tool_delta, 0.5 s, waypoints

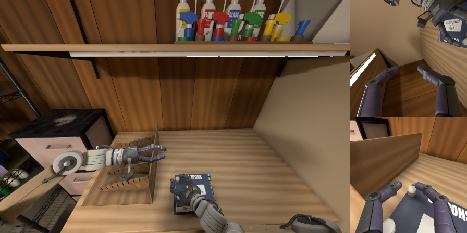R 8 574 326, -49 36 79, 85 -1 53, 28, tips 0 -22 146, 0 22 147. L -51 381 323, 97 13 22, -17 97 19, 38, tips 0 28 146, 0 -27 146. Base. Head -2 32. Camera 1503, 0 53 85, 100 0 0

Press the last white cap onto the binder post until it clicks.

R485487498500500500499i500500500 L500500499500500500501t500500500i500499500 B500500500 E501500
